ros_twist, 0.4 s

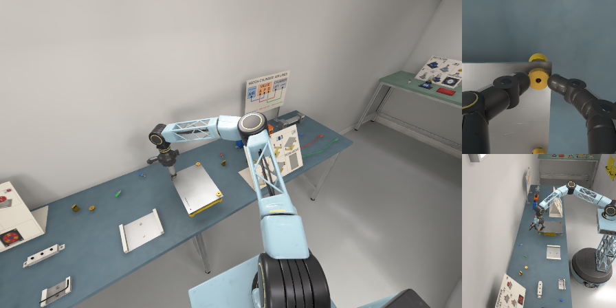R 810 198 125, 1 1 -100, 100 9 1, 20, tips 0 -23 175, 30 109 169, 0 20 178, -30 108 169. Base. Camera 16 169 929, 68 -30 -67, -40 -92 0

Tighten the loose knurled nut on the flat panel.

twist: {linear: {x: -0.001, y: -0.002, z: -0.001}, angular: {x: 0.00, y: 0.02, z: -1.54}}
gripper: {position: 0.004}
thumb: {thumb_x: 0.000, thumb_y: 0.000, thumb_z: 0.000}
index: {index_x: 0.000, index_y: 0.000, index_z: 0.000}
middle: {middle_x: 0.000, middle_y: 0.000, middle_z: 0.000}
ring: {ring_x: 0.000, ring_y: 0.000, ring_z: 0.000}
cmd_vel: {linear: {x: 0.000, y: 0.000}, angular: {z: 0.000}}
